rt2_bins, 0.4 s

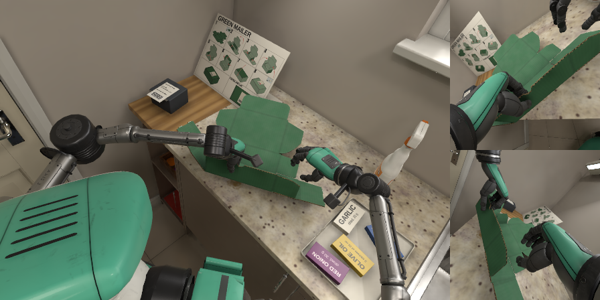R 470 -374 1072, 31 30 -90, 66 61 44, 31, tips 15 24 125, 21 70 126, 4 70 125, -12 71 121, -28 72 110. L 459 -179 1040, -4 2 -100, -95 30 5, 0, tips 16 -39 124, 20 -52 126, 5 -50 125, -13 -48 122, -28 -49 109. Base. Camera -49 -207 1708, 65 7 -76, 17 -98 5

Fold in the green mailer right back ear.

0 128 128 128 128 128 128 173 128 128 128 128 128 128 128 128 128 128 128 128 128 128 128 114 130 107 128 128 128 255 128 128 129 128 129 128 128 130 128 129 132 126 128 128 128 128 128 128
